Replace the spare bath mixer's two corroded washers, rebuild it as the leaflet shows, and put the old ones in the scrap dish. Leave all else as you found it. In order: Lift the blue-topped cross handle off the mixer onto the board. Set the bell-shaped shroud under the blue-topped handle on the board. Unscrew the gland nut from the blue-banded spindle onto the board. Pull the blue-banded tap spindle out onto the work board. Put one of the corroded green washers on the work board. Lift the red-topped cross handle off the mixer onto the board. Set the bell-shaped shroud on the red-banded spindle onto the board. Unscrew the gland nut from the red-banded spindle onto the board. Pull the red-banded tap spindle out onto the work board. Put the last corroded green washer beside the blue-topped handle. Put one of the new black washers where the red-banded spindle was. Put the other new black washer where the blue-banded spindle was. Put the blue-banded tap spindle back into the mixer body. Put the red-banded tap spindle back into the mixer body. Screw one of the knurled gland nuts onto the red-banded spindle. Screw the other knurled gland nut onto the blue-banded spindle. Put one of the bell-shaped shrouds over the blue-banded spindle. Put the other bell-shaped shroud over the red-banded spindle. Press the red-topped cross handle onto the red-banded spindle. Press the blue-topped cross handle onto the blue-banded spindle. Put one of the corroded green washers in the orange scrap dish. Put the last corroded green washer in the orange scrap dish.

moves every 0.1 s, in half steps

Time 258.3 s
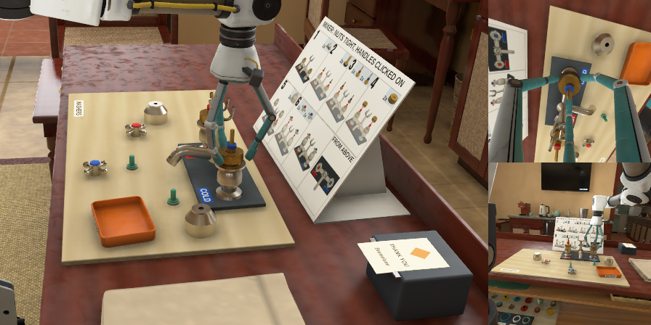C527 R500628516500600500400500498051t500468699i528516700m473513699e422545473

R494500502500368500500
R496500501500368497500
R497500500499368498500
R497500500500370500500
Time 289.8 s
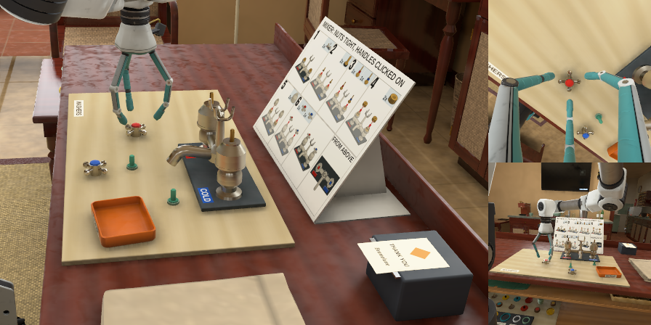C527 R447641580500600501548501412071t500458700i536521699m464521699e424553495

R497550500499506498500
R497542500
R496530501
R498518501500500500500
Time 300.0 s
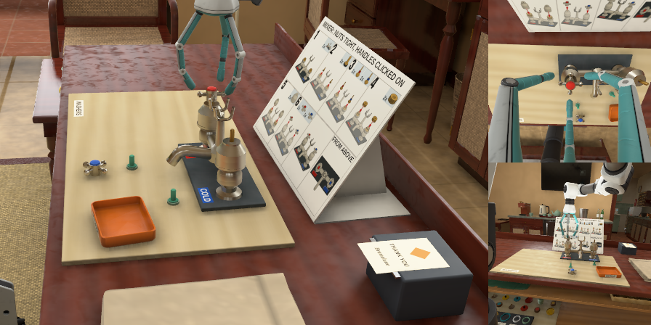C527 R488611561500600500474500403072t500457700i536521699m463522699e430537493

R452486539e498508504
R455514534500500500500e495520506
R472530522
R485532510
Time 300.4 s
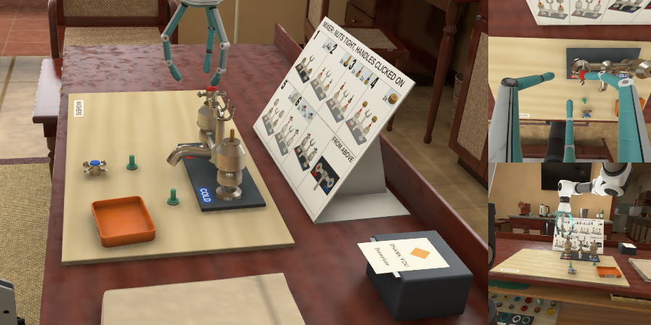C527 R481611567500600500474500403072t500457700i536521699m463522699e429539494

R495530503
R497532500
R497530500i500499502
hold
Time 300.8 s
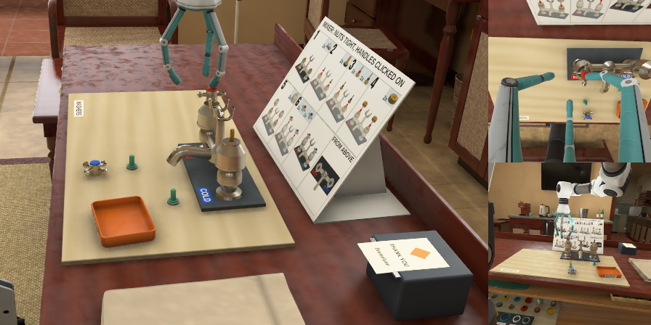C527 R481613568502600499474500403073t500457700i536522697m463522699e429540495

Ri500498504
R496526498
Ri501498505
R496522498
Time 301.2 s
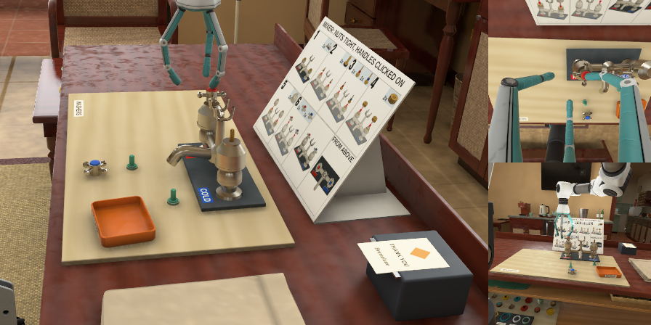C527 R481613568503600499474499403073t500457700i536522698m463522699e429540495

R496508498i502497505
R498492497
R513478484
R528470470i502498502
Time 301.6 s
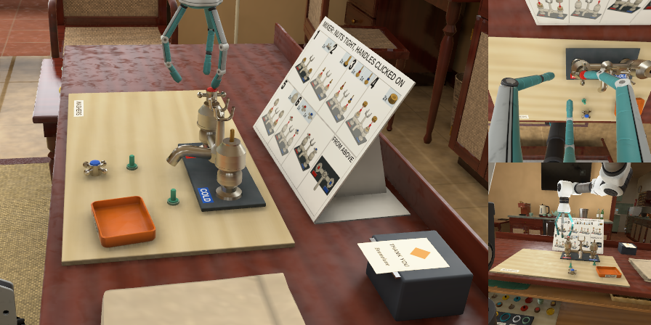C527 R482610566501600499474499403073t500457700i538520702m463522699e429539494

R539486462i500500499
R536514465i499501498
R524538475i499502497
R512546489
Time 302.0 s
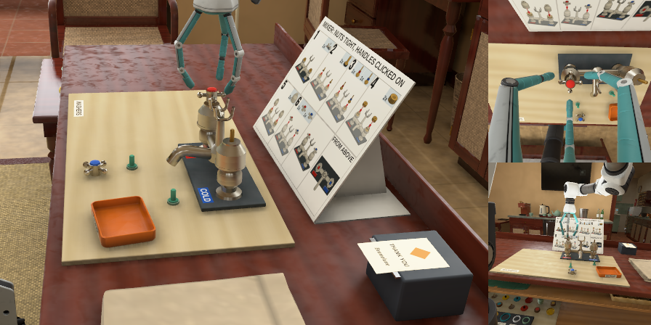C527 R488613560500600500474500403073t500457700i537521700m463522699e430538493

R500540497
R497528502
R496516501
hold
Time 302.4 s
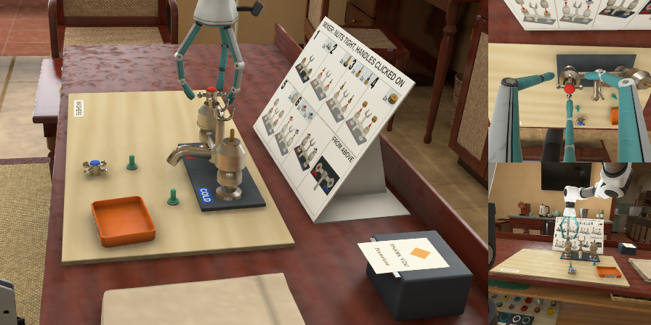C527 R489618560500600500474500403073t500457700i537521699m463522699e429540494

hold
R498500501t500503500i498499500m502499500
Rt500505500i496498500m504497500
Rt500505500
Rt500505500i496498500m504498500
